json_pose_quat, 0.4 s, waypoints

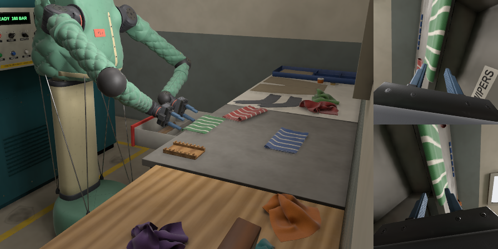R 604 39 808, 95 7 -32, 32 2 95, 44. L 595 198 809, 95 -4 -31, -31 1 -95, 44. Base. Camera 1506 -1450 1393, -48 82 -32, 86 51 2
{"right": {"position": [0.604, 0.039, 0.808], "rotation": [0.397, 0.553, 0.593, 0.429], "gripper": 0.044}, "left": {"position": [0.595, 0.198, 0.809], "rotation": [0.406, -0.561, 0.585, -0.422], "gripper": 0.044}, "base": [0.000, 0.000, 0.000]}

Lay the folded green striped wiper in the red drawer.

{"right": {"position": [0.644, 0.042, 0.796], "rotation": [0.399, 0.552, 0.592, 0.431], "gripper": 0.042}, "left": {"position": [0.635, 0.197, 0.796], "gripper": 0.040}}
